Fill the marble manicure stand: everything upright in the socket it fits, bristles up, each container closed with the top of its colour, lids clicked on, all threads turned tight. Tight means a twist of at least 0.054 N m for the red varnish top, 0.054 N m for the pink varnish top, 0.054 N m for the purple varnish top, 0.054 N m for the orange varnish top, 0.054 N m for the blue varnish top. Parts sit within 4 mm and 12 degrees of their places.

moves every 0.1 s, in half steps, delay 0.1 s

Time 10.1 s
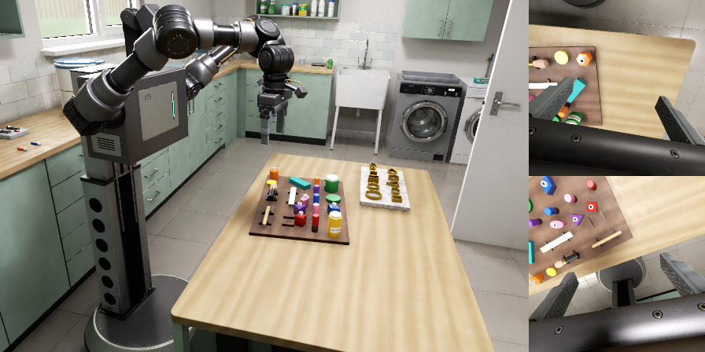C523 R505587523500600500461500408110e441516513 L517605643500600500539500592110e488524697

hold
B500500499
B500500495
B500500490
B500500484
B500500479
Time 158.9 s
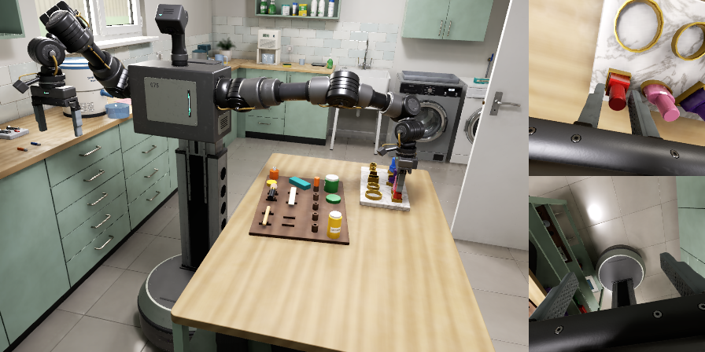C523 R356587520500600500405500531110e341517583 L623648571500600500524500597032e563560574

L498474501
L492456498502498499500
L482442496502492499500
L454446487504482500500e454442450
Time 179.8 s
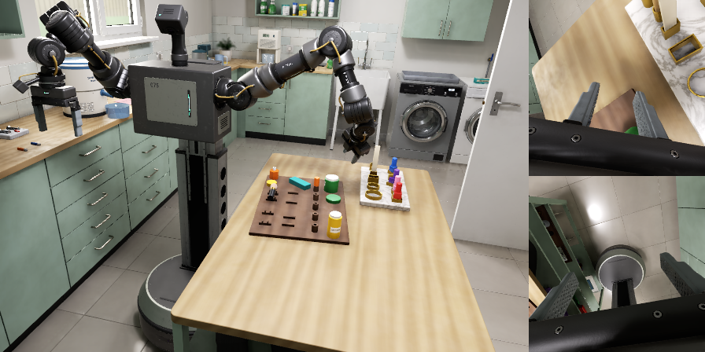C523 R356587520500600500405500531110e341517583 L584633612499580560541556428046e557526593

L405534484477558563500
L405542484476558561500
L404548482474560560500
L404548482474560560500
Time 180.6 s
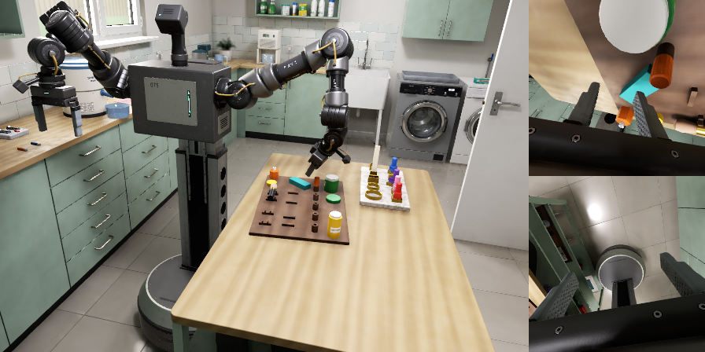C523 R356587520500600500405500531110e341517583 L546648605472584546436520425046e560530598

L462516493488522525500
hold
L497502499499502503500
hold
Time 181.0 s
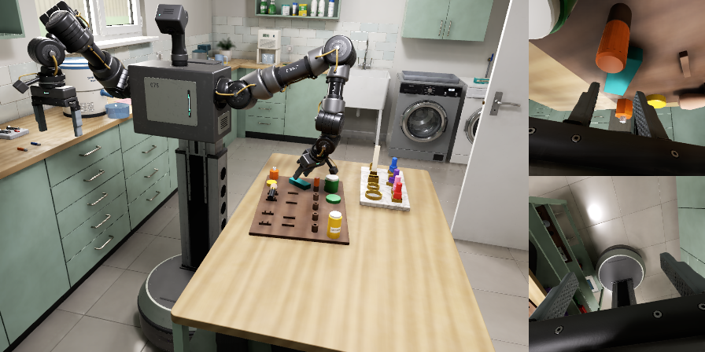C523 R356587520500600500405500531110e341517583 L537652604464582545422500438046e563534597

hold
L500508500
L501516502
L501528502
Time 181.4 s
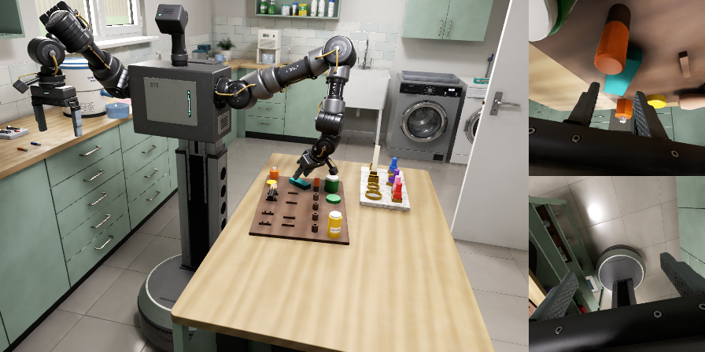C523 R356587520500600500405500531110e341517583 L537652604464582545421500438046e563535597

L500534500
L497530499
L500520500
hold
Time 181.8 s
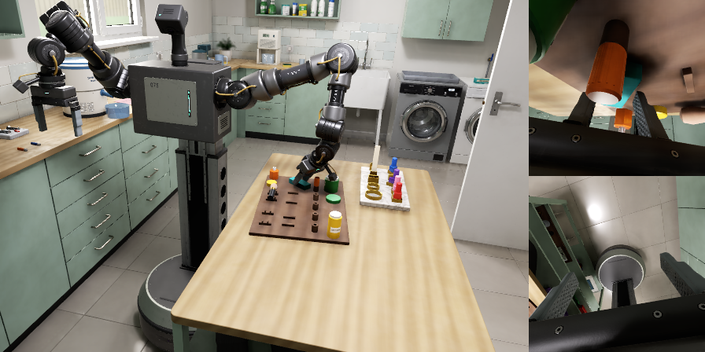C523 R356587520500600500405500531110e341517583 L537658604464582545422500438046e565541595

hold
hold
L500500500500500500460
L500500500500500500460
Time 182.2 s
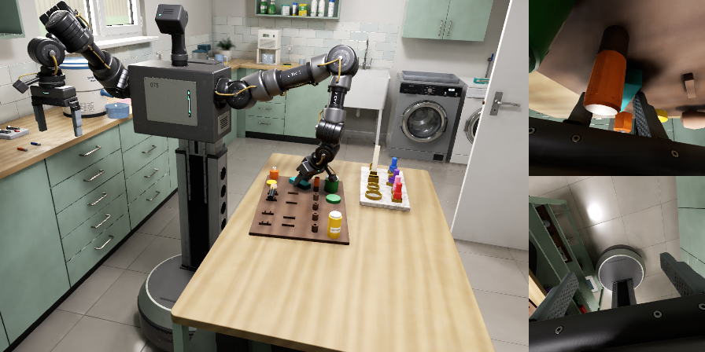C523 R356587520500600500405500531110e341517583 L537659604464582545422500438046e565542594

L500500500500500500460
L498498501500500500460
L498498501500500500490
L500500500500500500490
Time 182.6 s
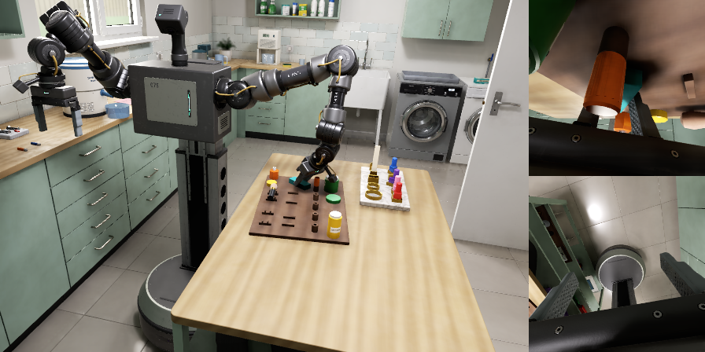C523 R356587520500600500405500531110e341517583 L537659604464582545422500438033e565542594

L500500500500500500490
L500500500
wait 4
L500488500
L503470501501498497500
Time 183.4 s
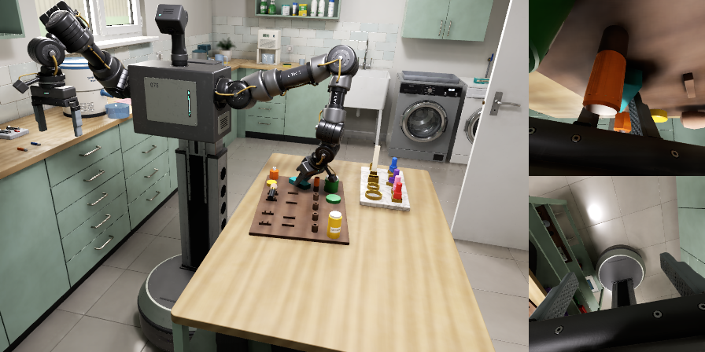C523 R356587520500600500405500531110e341517583 L537659604464582545422500438033e565542594

L512438500505492493500
L520410503508486486500
L535396506515478478500
L548402508522470470500
